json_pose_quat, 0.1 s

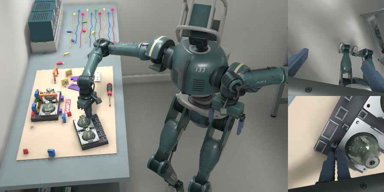R 418 -395 51, 0 0 -100, 98 18 0, 7. L 365 316 324, 0 0 -100, 0 -100 0, 110. Base. Camera 1443 740 1339, -63 -48 -61, -60 80 -1
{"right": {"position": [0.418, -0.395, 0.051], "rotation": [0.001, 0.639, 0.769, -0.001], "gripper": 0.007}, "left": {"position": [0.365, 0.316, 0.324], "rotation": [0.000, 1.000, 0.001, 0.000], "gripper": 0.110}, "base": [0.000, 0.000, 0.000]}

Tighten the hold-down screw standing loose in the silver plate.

{"right": {"rotation": [0.001, 0.811, 0.585, -0.002], "gripper": 0.000}}
